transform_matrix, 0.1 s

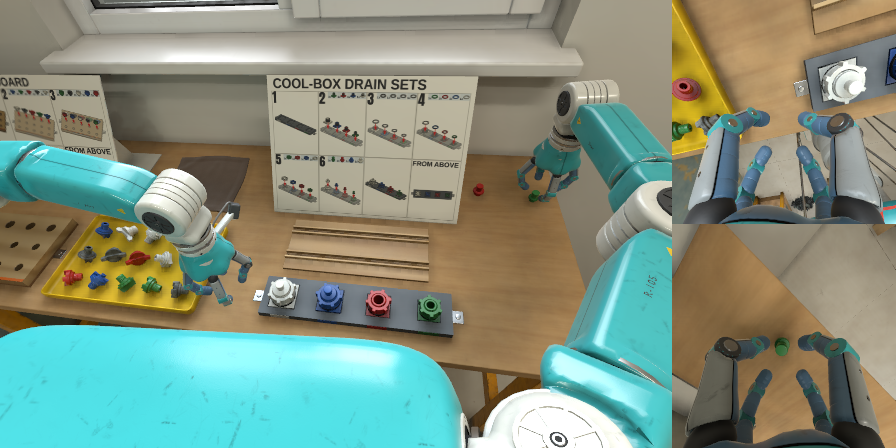R 606 -501 52, 6 -4 -100, -99 10 -7, 45, tips 0 -29 123, 29 0 123, 0 29 123, -29 0 123. L 324 123 89, 0 0 -100, 43 -90 0, 46, tips 0 29 123, 30 0 123, 0 -30 123, -30 0 123. Base. Camera 33 -142 630, 62 11 -78, 8 -99 -8
right matrix: -0.105 -0.992 0.062 0.606 -0.994 0.103 -0.038 -0.501 0.031 -0.066 -0.997 0.052; gripper: 0.045; thumb: 0.000 -0.029 0.123; index: 0.029 0.000 0.123; middle: 0.000 0.029 0.123; ring: -0.029 0.000 0.123
left matrix: 0.902 0.433 -0.004 0.324 0.433 -0.902 -0.001 0.123 -0.004 -0.001 -1.000 0.089; gripper: 0.046; thumb: 0.000 0.029 0.123; index: 0.030 0.000 0.123; middle: 0.000 -0.030 0.123; ring: -0.030 0.000 0.123
base: 0.000 0.000 0.000

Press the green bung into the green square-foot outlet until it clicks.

right matrix: -0.106 -0.993 0.061 0.609 -0.994 0.103 -0.038 -0.501 0.032 -0.065 -0.997 0.035; gripper: 0.036; thumb: 0.000 -0.025 0.123; index: 0.024 0.000 0.123; middle: 0.000 0.025 0.123; ring: -0.025 0.000 0.123
left matrix: 0.902 0.433 -0.005 0.324 0.433 -0.902 -0.001 0.123 -0.005 -0.001 -1.000 0.089; gripper: 0.045; ring: -0.029 0.000 0.123
